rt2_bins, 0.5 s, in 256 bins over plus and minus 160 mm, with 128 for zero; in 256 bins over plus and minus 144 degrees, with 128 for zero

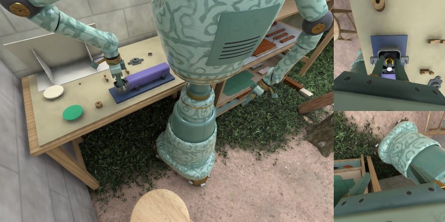R -23 -343 644, 11 44 -89, -53 78 32, 110. L 169 360 851, 0 -1 -100, 100 -4 0, 29. Base. Camera -528 354 1408, 60 -21 -77, -34 -94 -1

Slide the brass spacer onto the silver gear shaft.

0 128 128 128 128 128 128 0 128 128 146 128 128 128 189 128 128 128
